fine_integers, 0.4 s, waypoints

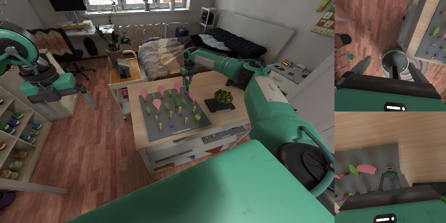R 742 -418 938, -6 0 -100, -2 -100 0, 39. L 503 192 1142, 0 0 -100, 0 -100 0, 110. Base. Camera 138 -18 1443, 60 -24 -76, -36 -93 1
74171,-41769,93827,31363,-369,-870,3904,50277,19225,114237,31414,6,-40,11000,0,0,0

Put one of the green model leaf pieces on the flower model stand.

66678,-44625,101512,30242,8101,-404,2925,50215,19188,114274,31404,6,-38,11000,-6,3,-1
